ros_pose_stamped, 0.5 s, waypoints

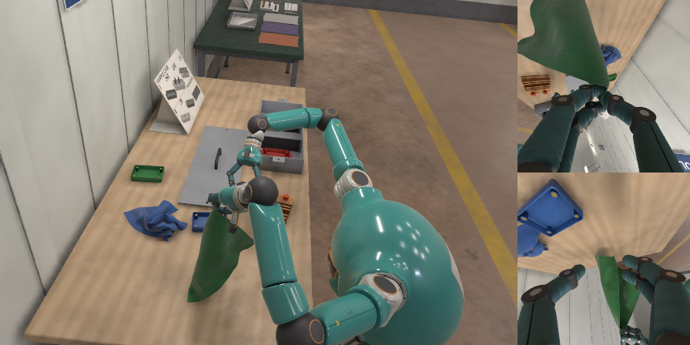R 472 -223 174, 13 71 -69, -96 28 10, 51, tips 0 -34 145, 12 33 147, -12 33 146. L 517 75 349, 46 -57 -68, 88 18 44, 0, tips 0 2 145, 12 -5 148, -12 3 144. Base. Camera 421 941 1087, 0 -81 -58, -99 -6 8
right_pose: {position: {x: 0.4717, y: -0.2234, z: 0.1744}, orientation: {x: -0.536, y: 0.747, z: 0.274, w: 0.284}}
right_gripper: {position: 0.0507}
right_thumb: {thumb_x: 0.0000, thumb_y: -0.0344, thumb_z: 0.1453}
right_index: {index_x: 0.0115, index_y: 0.0334, index_z: 0.1466}
right_middle: {middle_x: -0.0115, middle_y: 0.0334, middle_z: 0.1464}
left_pose: {position: {x: 0.5171, y: 0.0748, z: 0.3490}, orientation: {x: 0.640, y: 0.657, z: -0.048, w: 0.397}}
left_gripper: {position: 0.0000}
left_thumb: {thumb_x: 0.0000, thumb_y: 0.0023, thumb_z: 0.1450}
left_index: {index_x: 0.0115, index_y: -0.0055, index_z: 0.1478}
left_middle: {middle_x: -0.0115, middle_y: 0.0029, middle_z: 0.1440}
base: {forward: 0.0000, left: 0.0000, turn_left: 0.000}

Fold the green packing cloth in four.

right_pose: {position: {x: 0.4802, y: -0.1903, z: 0.1684}, orientation: {x: -0.575, y: 0.672, z: 0.327, w: 0.333}}
right_gripper: {position: 0.0506}
right_thumb: {thumb_x: 0.0000, thumb_y: -0.0343, thumb_z: 0.1453}
right_index: {index_x: 0.0115, index_y: 0.0340, index_z: 0.1465}
right_middle: {middle_x: -0.0115, middle_y: 0.0340, middle_z: 0.1462}
left_pose: {position: {x: 0.5076, y: 0.0730, z: 0.3871}, orientation: {x: 0.525, y: 0.723, z: -0.144, w: 0.424}}
left_thumb: {thumb_x: 0.0000, thumb_y: -0.0250, thumb_z: 0.1259}
left_index: {index_x: 0.0115, index_y: 0.0209, index_z: 0.1331}
left_middle: {middle_x: -0.0115, middle_y: 0.0198, middle_z: 0.1333}
base: {forward: 0.0001, left: -0.0002, turn_left: 0.000}
